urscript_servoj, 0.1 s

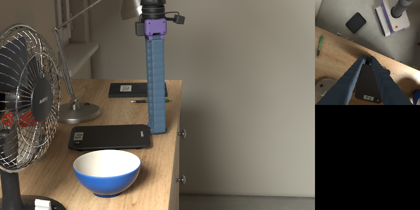R joints 59 51 83 -1 47 -30, 436 -694 25, -2 1 -100, 48 88 0, 18. Torso joints 217. Camera 1371 399 539, -62 -72 -30, -76 65 -1
servoj([1.0355, 0.8964, 1.4504, -0.0161, 0.8146, -0.5254])
rq_move(231)
set_torso([0.217])

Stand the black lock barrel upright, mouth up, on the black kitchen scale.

servoj([1.0335, 0.8994, 1.4436, -0.0217, 0.8249, -0.5197])
rq_move(239)
